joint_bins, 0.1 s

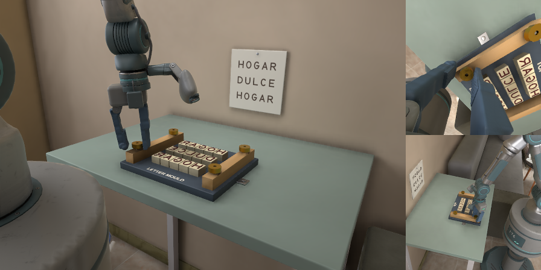R joints 34 22 135 -11 21 161, 337 -231 58, -1 -8 -100, -9 -99 8, 35. Torso joints 151. Base. Camera -348 -220 311, 92 -22 -32, -22 -97 2

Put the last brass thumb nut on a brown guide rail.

128 127 128 135 127 78 99 128 128 128 128
